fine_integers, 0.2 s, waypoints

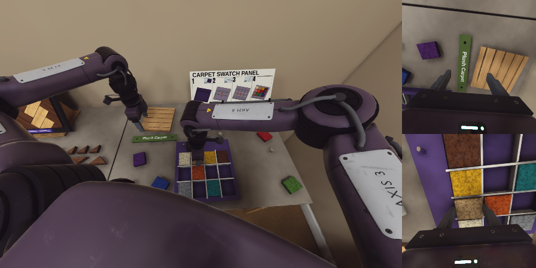R 371 147 866, -1 0 -100, -90 -43 1, 64. L 410 445 941, 0 0 -100, 90 44 0, 85. Base. Head 22 55. Camera 123 31 1436, 54 21 -82, 37 -93 0
37097,14670,86585,26538,-16746,-66,6353,41049,44490,94122,16644,26605,29,8453,0,0,0,3801,9520

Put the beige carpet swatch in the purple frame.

37099,14697,86599,26556,-16754,-65,5153,41064,44453,94135,16650,26602,27,8453,7,-8,0,3799,9520
